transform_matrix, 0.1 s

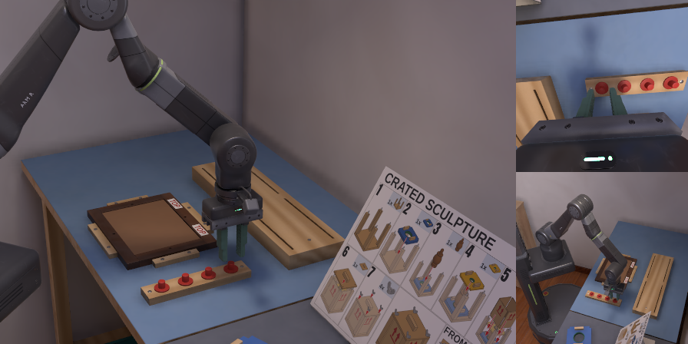R 314 -473 59, 0 0 -100, -76 66 0, 28. Base. Camera -983 -976 905, 85 30 -43, 34 -94 3
matrix: -0.655 -0.755 -0.004 0.314 -0.755 0.655 0.000 -0.473 0.002 0.003 -1.000 0.059; gripper: 0.028
base: 0.000 0.000 0.000

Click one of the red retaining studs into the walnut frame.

matrix: -0.655 -0.755 -0.003 0.314 -0.755 0.655 0.000 -0.472 0.002 0.003 -1.000 0.056
